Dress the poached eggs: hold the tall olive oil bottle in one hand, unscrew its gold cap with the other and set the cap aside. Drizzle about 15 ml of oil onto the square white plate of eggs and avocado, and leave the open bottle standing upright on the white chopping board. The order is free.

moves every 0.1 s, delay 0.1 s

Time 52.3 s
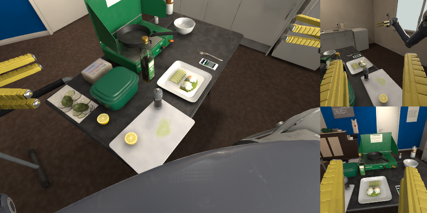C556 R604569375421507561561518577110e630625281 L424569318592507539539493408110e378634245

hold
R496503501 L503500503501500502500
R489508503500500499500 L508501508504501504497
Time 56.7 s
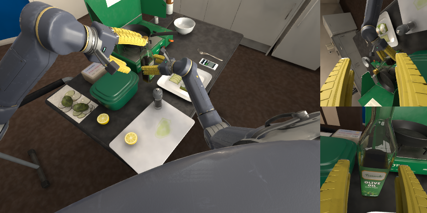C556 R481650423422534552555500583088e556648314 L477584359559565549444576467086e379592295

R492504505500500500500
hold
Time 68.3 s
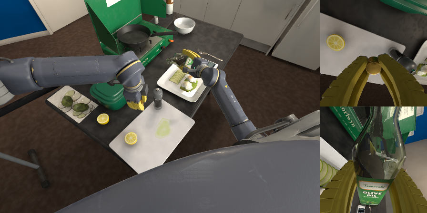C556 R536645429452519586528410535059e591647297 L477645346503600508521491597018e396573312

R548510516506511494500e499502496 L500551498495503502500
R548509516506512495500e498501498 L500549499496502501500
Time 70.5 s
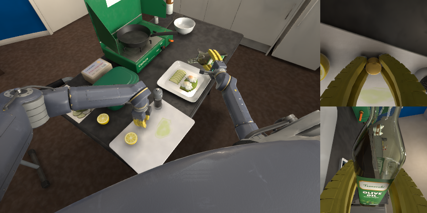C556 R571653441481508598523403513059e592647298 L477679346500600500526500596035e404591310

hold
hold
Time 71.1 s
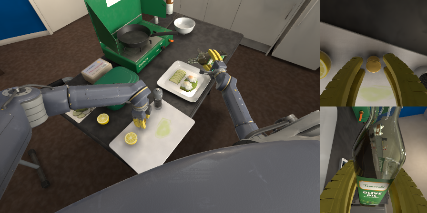C556 R571653441481508598523403513059e592646298 L477675345501600501526499596040e401588310

L499460498507500492500
L497466498509500489528
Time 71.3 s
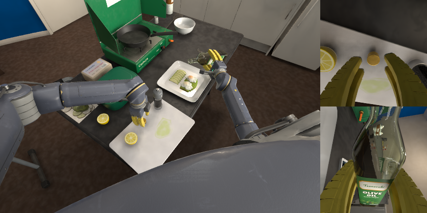C556 R571653441481508598523403513059e592647297 L477666345506600505526494596058e395584308

L496474497510500487500
L497478497511500486512
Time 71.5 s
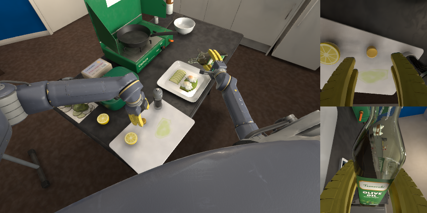C556 R571653441481508598523403513059e592647298 L476659345514598513525484596080e387585304

L497480497511500486500
L496482497511500486509
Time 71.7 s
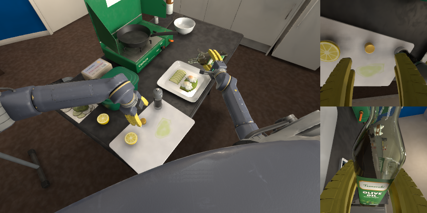C556 R571653441481508598523403513059e592647298 L475654344524595521523474594090e380587298

L497484497511500486500
L497485497512500486506e475517468
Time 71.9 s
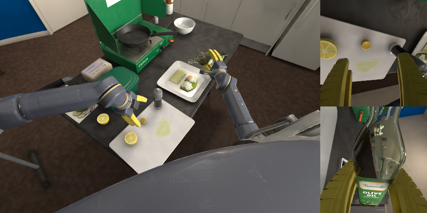C556 R571653441481508598523403513059e592647298 L474650344534590528520464591098e374591291

L497486497512500486500
L497487497511500486505
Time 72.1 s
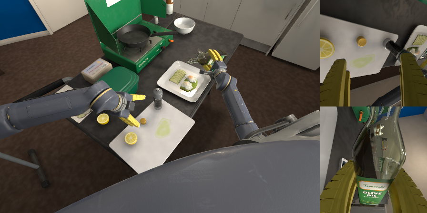C556 R571653441481508598523403513059e592647298 L474647343542583536516454587104e369595284

L497489497510500487500
L497490498510500489500
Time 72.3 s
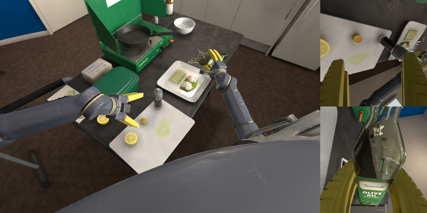C556 R571653441481508598523403513059e592647298 L473644342550575542510446583109e365599277

L497492498508500491500
L499494498505500494500
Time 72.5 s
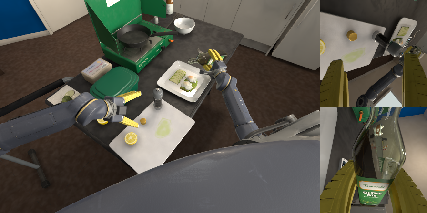C556 R571653441481508598523403513059e592647298 L473642342556568547506440579109e363603271

L500498499502500497500
L500499500
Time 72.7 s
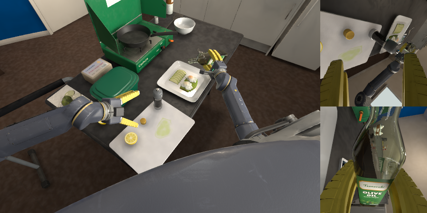C556 R571653441481508598523403513059e592647298 L472641342558565549504437578109e363604269

hold
hold
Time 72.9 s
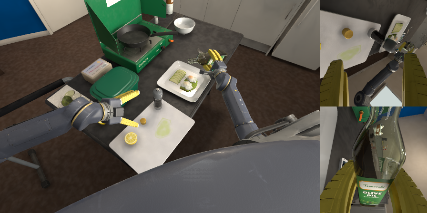C556 R571653441481508598523403513059e592647298 L472640342558564549504437578109e363604269

R500498500500500499500
hold
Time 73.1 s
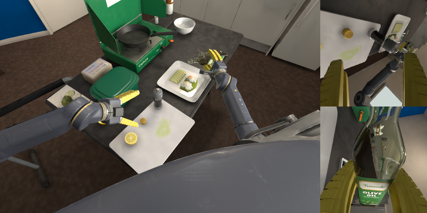C556 R571653441481509598522403513059e591647298 L472640342558564549504437578109e363604269

R501498501501500498500
R501499501502500496500
